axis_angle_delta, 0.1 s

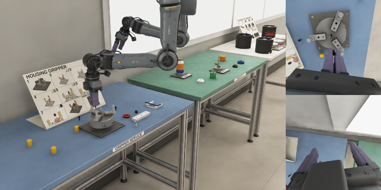R 427 -332 263, 43 -9 -90, -21 -98 0, 94. L 380 350 150, 0 0 -100, -68 73 0, 8. Base. Camera -79 1684 727, 15 -92 -36, -99 -16 -1

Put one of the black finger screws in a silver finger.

right position: 0.0 0.0 0.0
left position: -2.8 -3.2 -0.1; rotation: 0.01 0.03 -1.00 8.5; gripper: 0.0
base: 0.0 0.0 0.0
